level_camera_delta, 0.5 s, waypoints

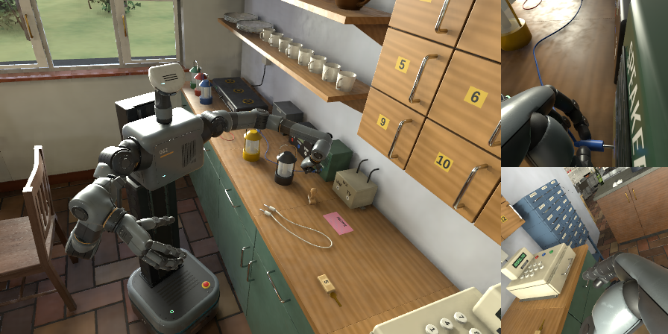R -149 634 580, 81 42 40, 37 16 -92, 96, tips 17 -13 122, 29 106 123, 6 107 125, -18 107 121. L 402 965 1386, 46 88 12, 74 -30 -61, 1, tips 15 -31 108, 24 -52 109, 6 -45 64, -14 -43 56. Base. Camera 1892, 4 57 82, 100 -7 0

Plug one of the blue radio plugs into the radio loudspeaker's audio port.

L504494503500500500499t502490496i499508494m500500500r500500500 B500500500
